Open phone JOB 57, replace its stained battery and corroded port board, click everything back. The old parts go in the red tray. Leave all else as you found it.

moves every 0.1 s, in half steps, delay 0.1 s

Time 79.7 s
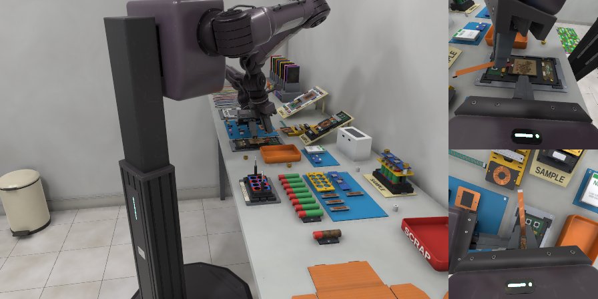C523 R546622589524596516559499420010e569506533 L528629590510553415401500489000e461537647

R574498542502446504500e535528451
R568498552503446502500e527540465
R563500559504448501500e510532490
R553498566506448499500e497522510
R544498574508446499500e491526521
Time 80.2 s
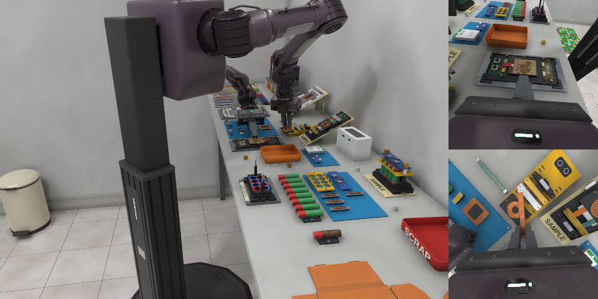C523 R565622604511596526590501457010e575513525 L528629590510553415401500489000e461537647

R534500577508448499500e483526535
R527506574510452497500
R517514566510458497500
R511524554508466496500
R508530536507476498500e472548534
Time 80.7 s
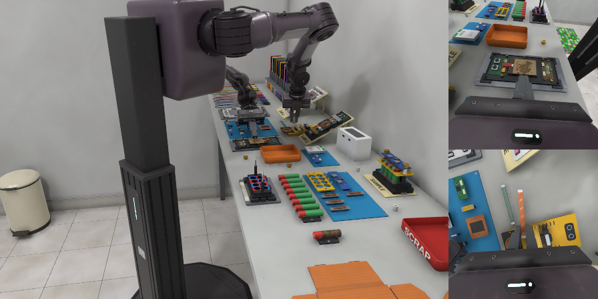C523 R573624625499594535600501500010e569520536 L528629590510552415401500489000e461537647

R504532521506484499500e478552526
R502526504
R500518497
R502508494501500498500
hold
